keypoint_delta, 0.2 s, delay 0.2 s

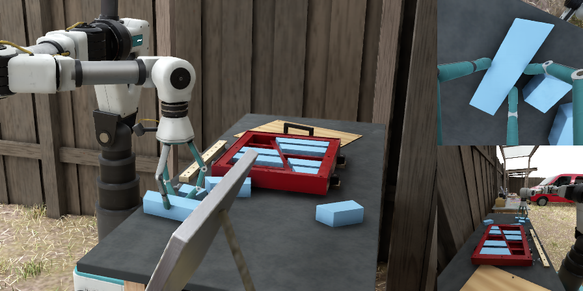R -98 482 1130, 0 100 0, 45 0 89, 47, tips 0 -37 199, 20 17 197, -20 17 197. Base. Camera 521, 0 30 96, 100 0 0

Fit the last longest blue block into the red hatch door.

R502467503491500498510500502t500502501i508501502m492501502 B500500500
